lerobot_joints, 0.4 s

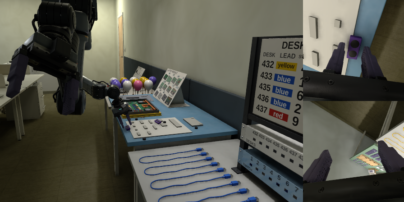R joints -6 6 94 134 4 -98 -44, -14 -706 389, -10 -67 -74, 75 43 -49, 94. L joints -14 17 -58 107 54 -66 96, 265 73 34, 33 0 -94, -94 -1 -33, 36. Torso joints 624. Base. Camera 68 -1143 490, 27 93 -25, 96 -27 1
{"right_j1.pos": -5.8, "right_j2.pos": 6.1, "right_j3.pos": 93.5, "right_j4.pos": 134.1, "right_j5.pos": 4.0, "right_j6.pos": -98.3, "right_j7.pos": -43.6, "right_grip.pos": 100, "left_j1.pos": -13.6, "left_j2.pos": 17.3, "left_j3.pos": -57.8, "left_j4.pos": 107.3, "left_j5.pos": 54.0, "left_j6.pos": -66.2, "left_j7.pos": 96.5, "left_grip.pos": 38, "t1.pos": 624.2, "forward.pos": 0.0, "left.pos": 0.0, "turn_left.pos": 0.0}

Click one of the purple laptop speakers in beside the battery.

{"right_j1.pos": -5.9, "right_j2.pos": 6.1, "right_j3.pos": 93.5, "right_j4.pos": 134.1, "right_j5.pos": 4.0, "right_j6.pos": -98.3, "right_j7.pos": -43.6, "right_grip.pos": 100, "left_j1.pos": -15.1, "left_j2.pos": 16.1, "left_j3.pos": -54.5, "left_j4.pos": 105.1, "left_j5.pos": 48.6, "left_j6.pos": -64.1, "left_j7.pos": 98.8, "left_grip.pos": 38, "t1.pos": 624.2, "forward.pos": 0.0, "left.pos": 0.0, "turn_left.pos": 0.0}
